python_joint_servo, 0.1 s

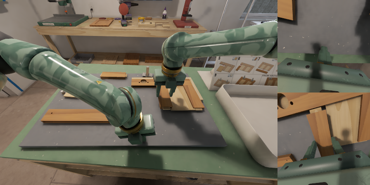R joints 122 28 -112 102 131 -90 94, 501 -117 77, 1 -1 -100, 1 -100 1, 49. L joints 115 17 -107 130 103 -69 133, 322 -15 32, 0 -26 -96, 0 -96 26, 0. Torso joints 243. Base. Head 0 47. Camera 186 0 418, 69 0 -73, 0 -100 0
right.servo_j([2.137, 0.490, -1.955, 1.773, 2.294, -1.568, 1.645])
right.gripper.move(0.049)
left.servo_j([2.001, 0.293, -1.864, 2.274, 1.800, -1.196, 2.328])
left.gripper.move(0.000)
torso.move(0.243)
base.move(0.000, 0.000, 0.000)
head.move(0.000, 0.813)

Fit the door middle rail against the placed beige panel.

right.servo_j([2.106, 0.490, -1.956, 1.760, 2.273, -1.550, 1.628])
right.gripper.move(0.039)
left.servo_j([1.977, 0.283, -1.883, 2.267, 1.767, -1.192, 2.335])
torso.move(0.242)
